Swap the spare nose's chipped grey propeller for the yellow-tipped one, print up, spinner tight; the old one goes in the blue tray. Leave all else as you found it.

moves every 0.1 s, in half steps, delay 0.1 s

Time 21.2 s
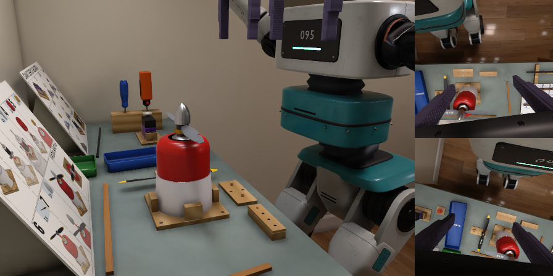C517 R518502480500600500545500411128e499450551 L540501413500600500545500411128e603450375

hold
B505500501
B518500504
B531500507
B536500508
B528500507
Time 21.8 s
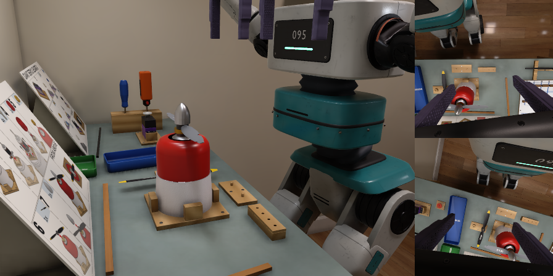C517 R510502475500600500546500411128e493450547 L533501409500600500546500411128e598450372

hold
hold
hold
hold
hold
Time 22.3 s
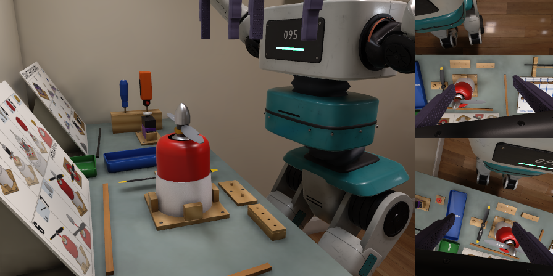C517 R506502472500600500547500412128e485450543 L530501406500600500547500412128e593450369

hold
hold
hold
R496502500500502500490 L496502500500502500492
R478510505500512500500 L481510508500510500500
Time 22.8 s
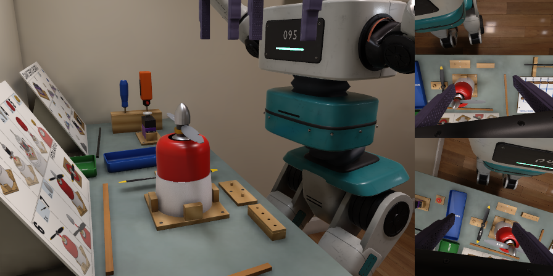C517 R505502472500600500547500412128e486450543 L530501406500600500547500412128e593450369

R455518509500522500476 L462518514500520500481
R435526515500530500500 L446524518500530500500
R426528515500534500484 L438528520500534500489
R424530516500536500500 L437530523500534500500
R423530517500538500486 L437530523500534500489e441504518
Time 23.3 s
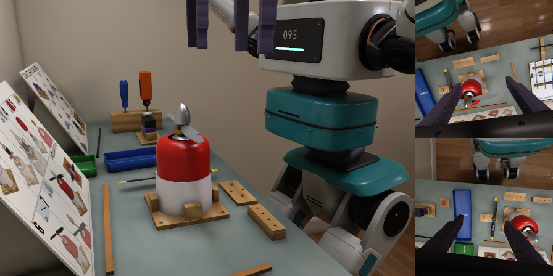C517 R488509476501600500520500402091e482457549 L515508411501600500521500402098e578451371

R423530517501538502500 L437530523501534502500
R423530514501536502487e493516517 L439530522501534502489
R423530514499536503500e494514514 L438530520499534503500
R423530517499536503486e492516511 L437530523498534501489
R424532516500536500500 L437530523500536500500
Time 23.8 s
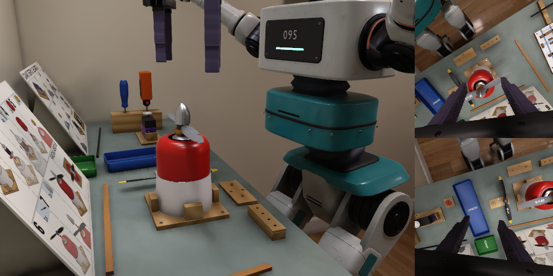C517 R469516480500600500488500401053e480461553 L500516416500600500492500400066e565453376

R428530514500534500494 L441532521501536502495
R442522511501528502500 L454536516501534502500
R462514509501518502500 L467538511501532502500
R482506505499508503500 L480534506501528502500
L492528502499522503500
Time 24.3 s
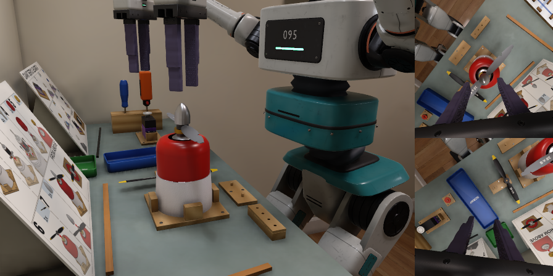C517 R454523483500600500463500407044e477465554 L487526421501600500458501409060e550461380

L498516501498512501500
R502500499500500500500
hold
hold
L500520500501500502494e501502497
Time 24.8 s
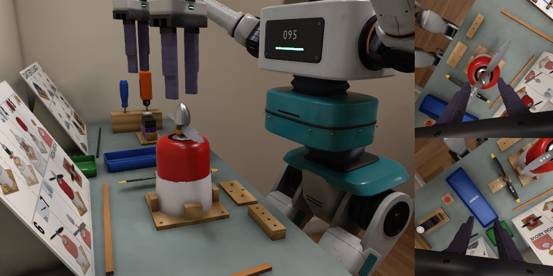C517 R454522483500600500463500407044e477465554 L487528421500600500453500412060e549462380

L498540501501500502490e497508495
L498548501e494516494
L498546501e493516495
L501538502
L501524502
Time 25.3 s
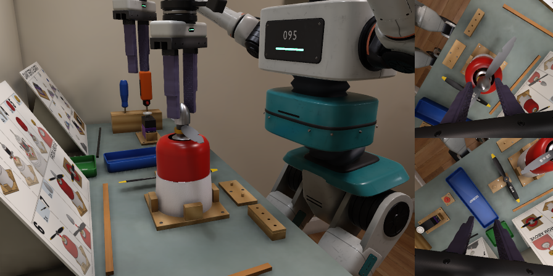C517 R454522483500600500463500407044e477466554 L486539421500600500453500412050e549465379

R500500500 L502514499
L499504498
hold
L500498500500500500460
L501500502500500500460
L500500500500500500460
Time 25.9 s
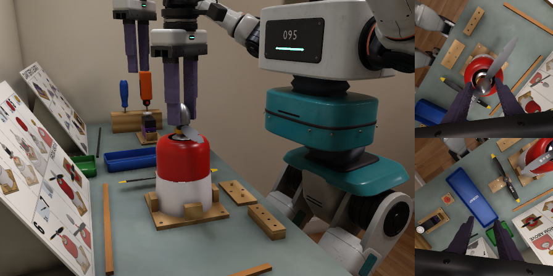C517 R454522483500600500463500407044e477465554 L486541421500600500453500412050e548466378

hold
L500500500500500500469
hold
L500500500500492500500
L500500500500456500500
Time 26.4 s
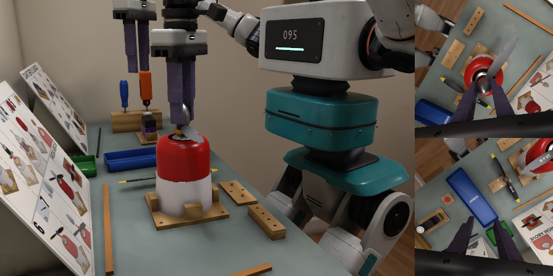C517 R454522483500600500463500407044e477465554 L486541421499600500453500412030e548466378

L500500500500418500500e503480514
L500500500500400500500
L500500500500396500500e504476516
L500500500500398500500
L500500500500398500500e504474520
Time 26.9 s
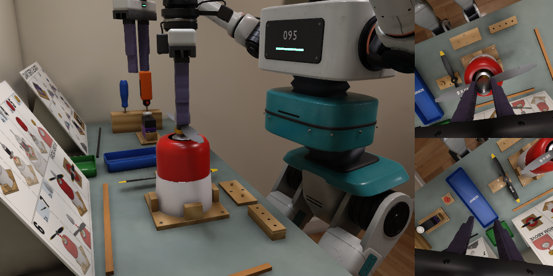C517 R454522483500600500463500407044e477465554 L486541421500600500531500405030e549461382

L500500500500398500500
L500500500500398500500e505474522
L500500500500398500500
L500500500500398500500e503490510
L500500500500398500500e500504496
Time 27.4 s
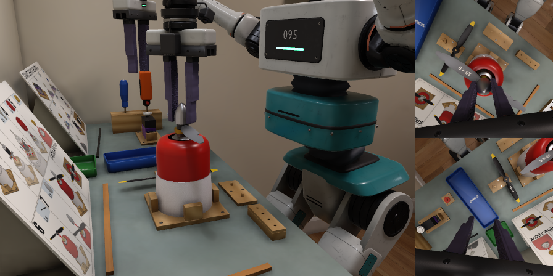C517 R454522483500600500463500407044e477465554 L486541421500600500593500463030e551455387

L500500500500398500500
L501500502500398500500
L501500502500406500510
L500500500500442500509
L500500500500480500500
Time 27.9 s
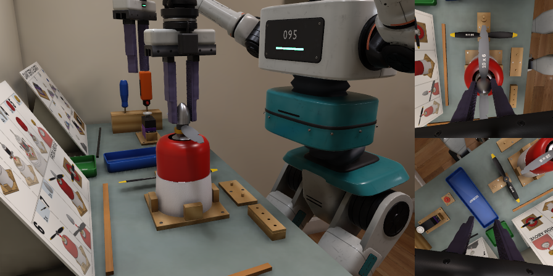C517 R454522483500600500463500407044e477465554 L486541421500600500584500554030e551453389

hold
L500500500500508500500
L500500500500546500500e498508492
L500500500500588500500
L500500500500608500500
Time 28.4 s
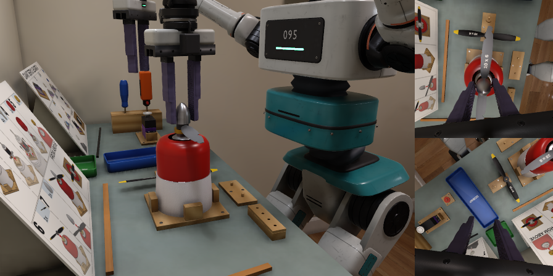C517 R454522483500600500463500407044e477465554 L486541421500600500591500541039e551454387

L500500500500610500500e494528476
L500500500500610500500
L500500500500610500500e492524481
L499500498500608500500
L500500500500608500500
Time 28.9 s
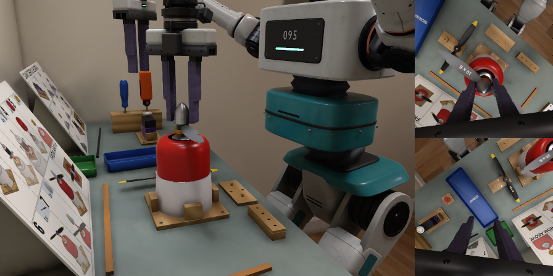C517 R454522483500600500463500407044e477465554 L486541421500600500587500450039e549461382

L500502500500610500500e493524488
L500500500500610500500
L500500500500610500500
L500500500499610498500e493522490
L500500500499610498500
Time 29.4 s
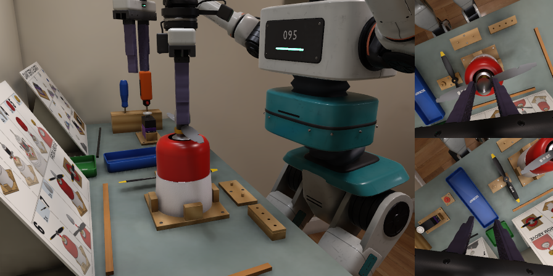C517 R454522483500600500463500407044e477465554 L486541421500600500500500400039e548468377

L498500501500610500500e494518494
L499502498500608500500
L500500500500608500500
L500500500500610500500e496518493
L500500500500610500500
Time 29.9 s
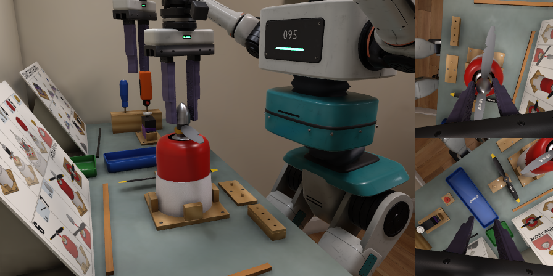C517 R454522483500600500463500407044e477465554 L486541421500600500409500458039e546475375

L501500502500610500500e497516495
L500502500500610500500
L500500500500610500500e497518495
L500500500500610500500
L500500500500610500500e498512496
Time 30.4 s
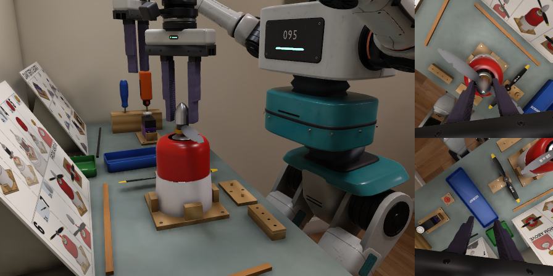C517 R454522483500600500463500407044e477465554 L486541421500600500413500549039e545479374

L500500500500610500500
L500500500500610500500
L500500500502610499500e498514496
L500500500500610500500
L500500500500602500500
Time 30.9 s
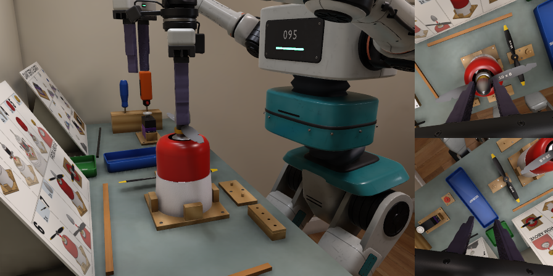C517 R454522483500600500463500407044e477465554 L486541421500600500499500600039e544483373

L500502500500562500500
L500500500500522500500
hold
L500500500500500500461
Le503492501
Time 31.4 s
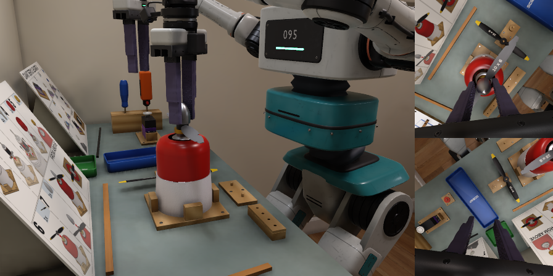C517 R454522483500600500463500407044e477465554 L486541421500600500547500588039e543485373

hold
hold
hold
hold
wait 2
L500500500500452500500
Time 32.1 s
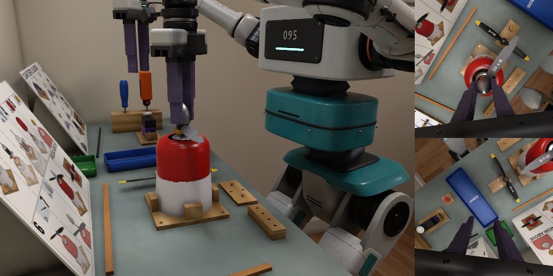C517 R454522483500600500463500407044e477465554 L486541421500600500547500589030e543484373

L500498500500406500500
L500498500500392500500e505482502
L500498500500390500500
L500500500500390500500
L500500500500390500500e505484502
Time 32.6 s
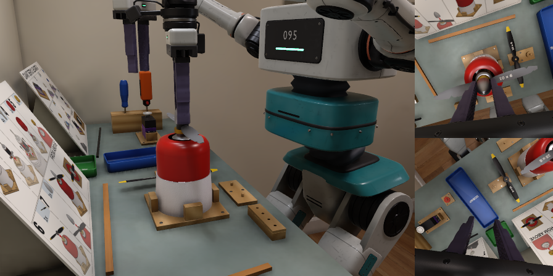C517 R454522483500600500463500407044e477465554 L486541421500600500462500593030e544481374

L500500500500390500500
L500500500500390500500
L500500500500390500500e505480504
L500500500498390501500
L500500500498390501500
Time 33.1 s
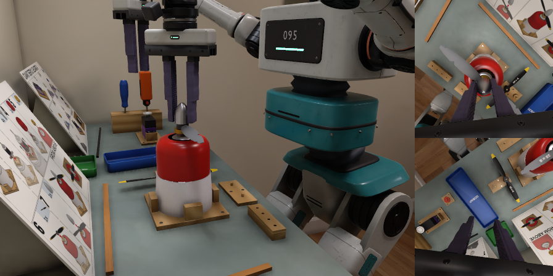C517 R454522483500600500463500407044e477465554 L486541421500600501403500524030e545478374

L500500500500390500500e504480507
L500498500500390500500
L500498500500390500500e505478509
L500498500500390500500
L500498500500390500500e505478509
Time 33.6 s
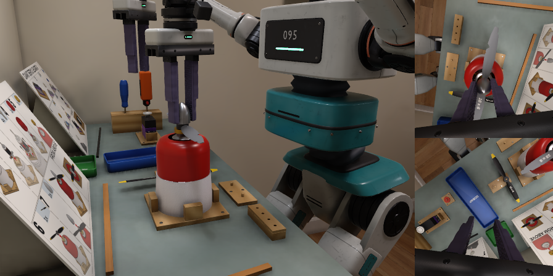C517 R454522483500600500463500407044e477465554 L486541421500600500430500428030e547472376

L500500500500390500500
L500500500500390500500e505476513
L500500500500390500500
L500500500500390500500e506474515
L500500500500390500500
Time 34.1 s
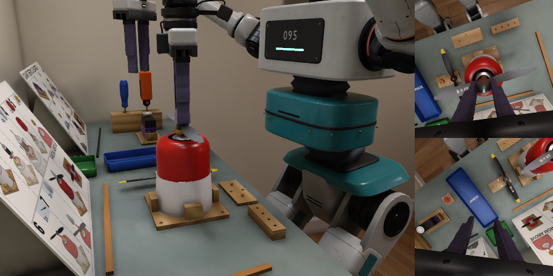C517 R454522483500600500463500407044e477466554 L486541421500600500527500404030e548466379

L500500500500390500500
L500500500500392500500e505472518
L500500500500392500500
L500500500500390500500e506472524
L500500500500390500500
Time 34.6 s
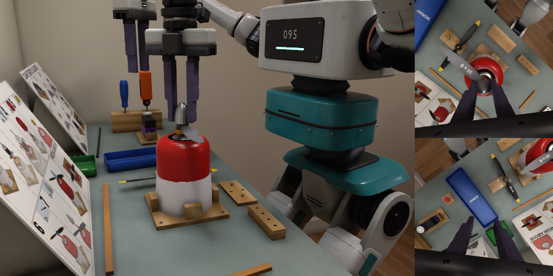C517 R454522483500600500463500407044e477465554 L486541421500600500599500485030e550457384

L500500500500390500500
L500500500500398500510e504472529
L500500500500436500509
hold
hold
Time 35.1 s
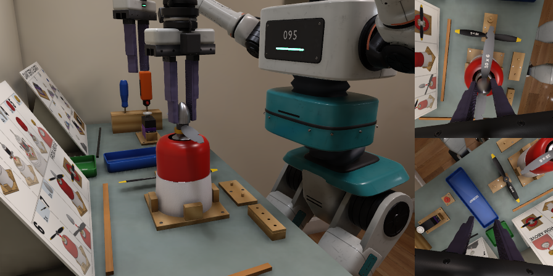C517 R454522483500600500463500407044e477465554 L486541421500600500579500561034e552452389

L500498500499508498500
L500498500500546500500
L500500500500588500500
L500502500500606500500e494526476
L500500500500610500500
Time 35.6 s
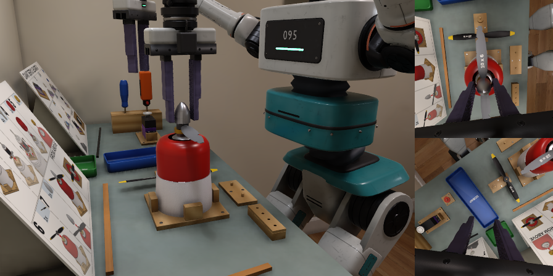C517 R454522483500600500463500407044e477465554 L486540421500600500595500531039e551455386

L500500500500610500500
L500500500500610500500e492524481
L500500500500610500500
L500500500500610500500e494524485
L499502498500608500500
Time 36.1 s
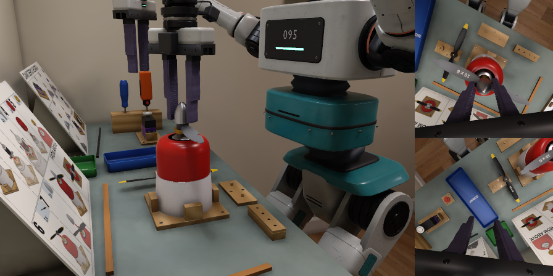C517 R454522483500600500463500407044e477465554 L486540421500600500574500433039e549462381

L500500500500608500500e493524488
L500500500500610500500
L500500500500610500500e493520492
L500502500500610500500
L500500500500610500500
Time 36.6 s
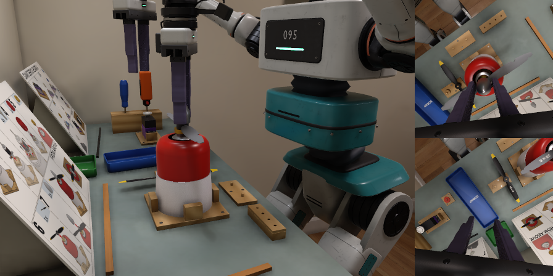C517 R454522483500600500463500407044e477465554 L486541421500600500480500402039e547469377

L500500500500610500500e494518494
L500500500500610500500
L500500500500610500500
L500502500500608500500e495516496
L500500500500608500500
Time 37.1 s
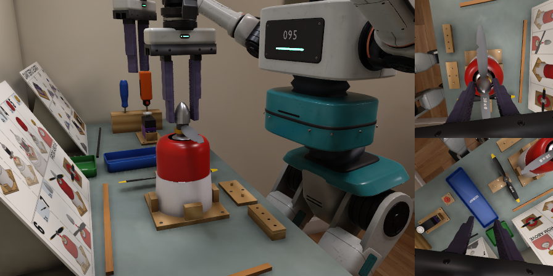C517 R454522483500600500463500407044e477465554 L486541421500600500405500469039e546476375

L500498500500610500500
L500500500500610500500e496514497
L500502500500610500500
L498500501501610502500
L500500500501610502500e496512497
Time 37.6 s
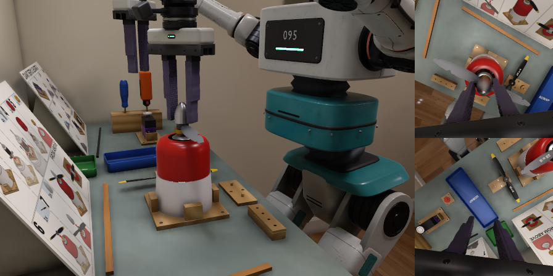C517 R454522483500600500463500407044e477466554 L486541421500600500425500566039e544480374

L500500500500610500500
L500500500500610500500
L500502500500610500500e496512500
L500500500500602500500
L500500500500564500500
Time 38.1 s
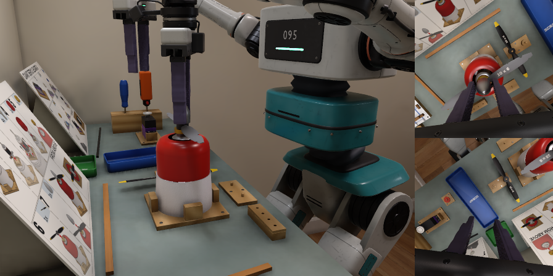C517 R454522483500600500463500407044e477465554 L486541421500600500520500598039e543484373

L500500500
hold
L500500500500500500461
L500500500
hold
hold
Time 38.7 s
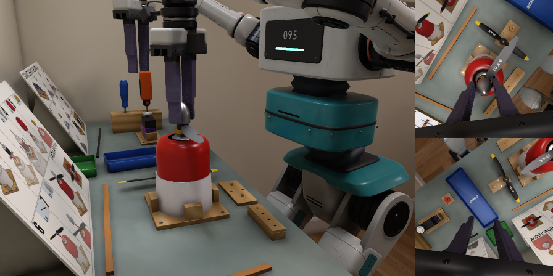C517 R454522483500600500463500407044e477465554 L486541421500600500547500588039e543485373

hold
hold
hold
hold
L500500500500452500500
L500500500500406500500e504486500
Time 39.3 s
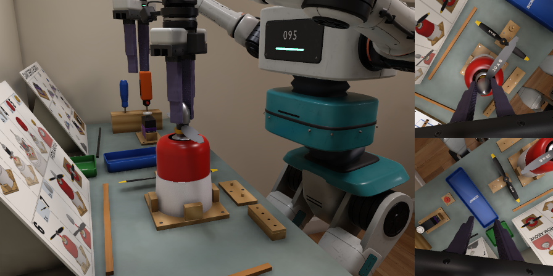C517 R454522483500600500463500407044e477465554 L486541421500600500533500594031e543485373

L500500500500392500500
L500500500500392500500
L500500500500390500500e505482502
L500500500500390500500
L500500500500390500500
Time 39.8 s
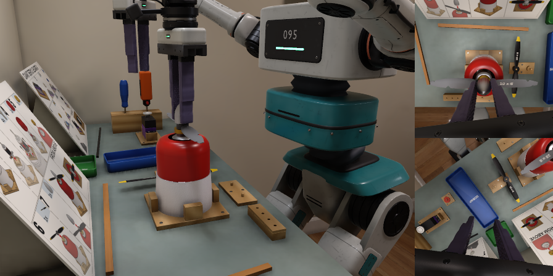C517 R454522483500600500463500407044e477465554 L486541421500600500444500583031e544481373

L500500500500390500500e505482504
L500500500500390500500
L500500500500390500500
L500500500500390500500e504478507
L498500501500390500500
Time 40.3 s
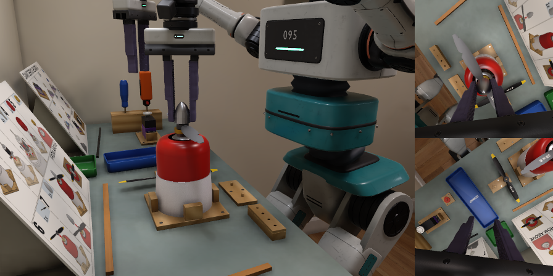C517 R454522483500600500463500407044e477465554 L486540421500600500400500493031e545477374

L498500501500390500500
L498500501500390500500e503478510
L498500501499390498500
L498500501500390500500
L498500501500390500500e506476511
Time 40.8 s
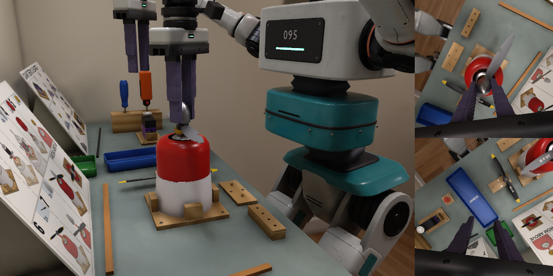C517 R454522483500600500463500407044e477465554 L487540421500600500456500410031e547471376

L498500501500390500500
L498500501500390500500
L498500501500390500500e505476513
L498500501500390500500
L498500501500390500500e507472517
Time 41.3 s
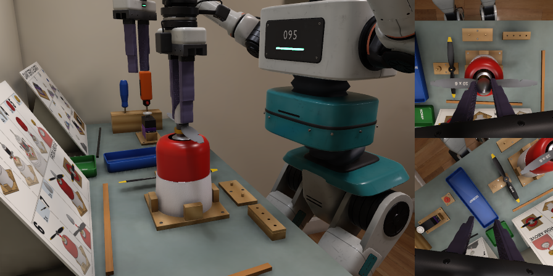C517 R454522483500600500463500407044e477465554 L487540421500600500556500417031e548465379

L500500500500390500500
L500500500500390500500
L500500500499390498500e506472524
L500500500499390498500
L500500500497392499500
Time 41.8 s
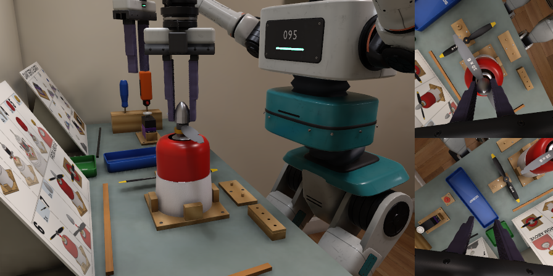C517 R454522483500600500463500407044e477465554 L486540421500600501600500507031e550458384

L500500500497398499510e505472527
L500500500500436500508
L500500500500478500500
hold
L500500500500508500500
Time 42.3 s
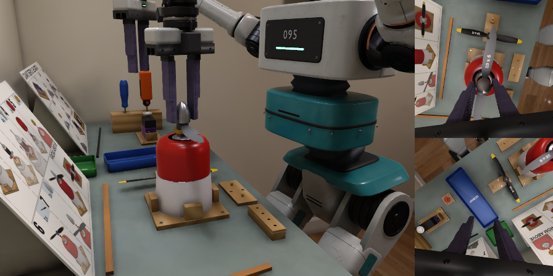C517 R454522483500600500463500407044e477465554 L486540421500600500579500562039e551453388

L500500500500548500500
L500500500500588500500e495522482
L500500500500606500500
L500498500500610500500e495526478
L500500500500610500500
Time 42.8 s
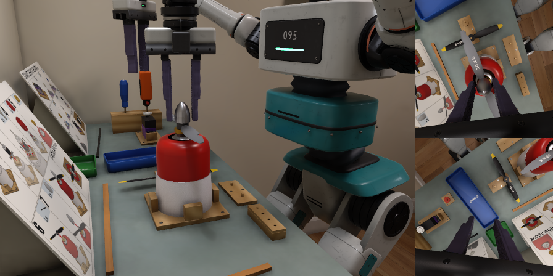C517 R454522483500600500463500407044e477466554 L486540421500600500600500500039e550457385

L500502500500610500500e492526481
L500502500500610500500
L500500500500610500500e492524486
L499500498499610498500
L500500500500610500500
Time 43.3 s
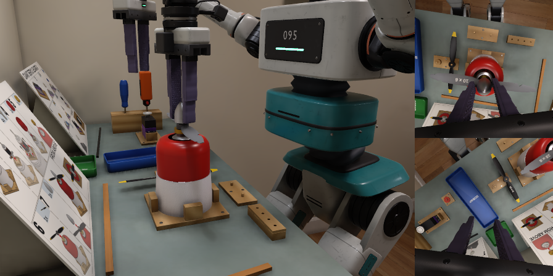C517 R454522483500600500463500407044e477465554 L486540421500600500550500413039e549464379

L500500500500608500500e494522489
L500500500500608500500
L500500500500610500500e493518492
L500502500500610500500
L500500500500610500500
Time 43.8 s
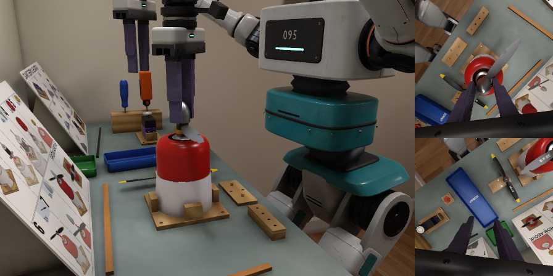C517 R454522483500600500463500407044e477465554 L486540421500600500451500413039e547471376

L500500500500610500500e495518496
L500500500500610500500
L500500500500610500500
L500500500500610500500e495516496
L500500500500610500500
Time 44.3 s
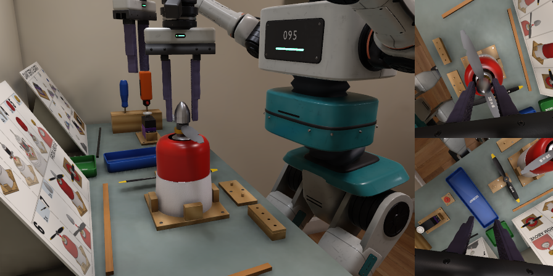C517 R454522483500600500463500407044e477466554 L486540421500600500400500499039e545477375

L500500500500610500500e496514497
L500502500500608500500
L500500500501608502500e496512497
L500500500500610500500
L500498500500610500500
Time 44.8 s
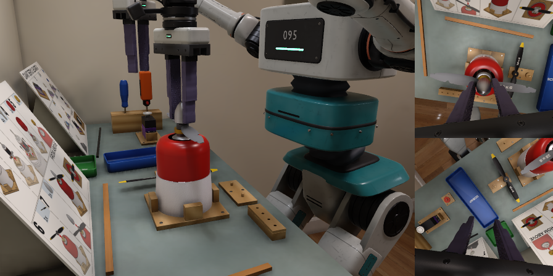C517 R454522483500600500463500407044e477465554 L486540421500600500449500586039e544481374

L500502500500610500500e496516497
L500502500500610500500
L500500500500602500500e499508498
L500500500500564500500
hold
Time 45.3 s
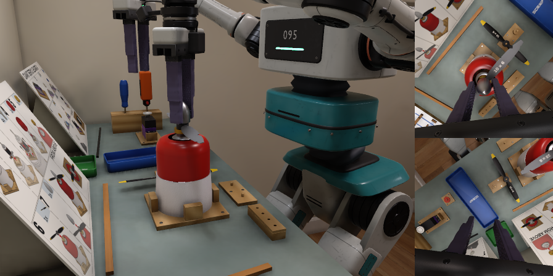C517 R454522483500600500463500407044e477465554 L486540421500600500545500589039e543485373

hold
L500500500500500500461
hold
hold
hold
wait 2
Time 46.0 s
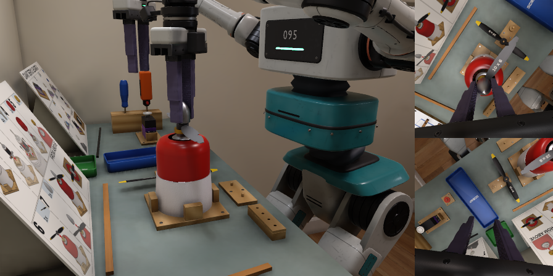C517 R454522483500600500463500407044e477465554 L486540421500600500546500589031e543485373

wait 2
L500500500500454500500
L500500500500406500500
L500500500500390500500e505482502
L500500500500390500500
L500500500500390500500
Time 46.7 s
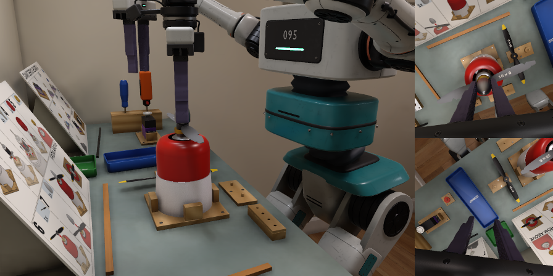C517 R454522483500600500463500407044e477465554 L486540421500600500472500596031e544482374

L500500500500390500500e505484502
L500500500500390500500
L500500500500390500500
L500500500500392500500e505480504
L500500500500390500500
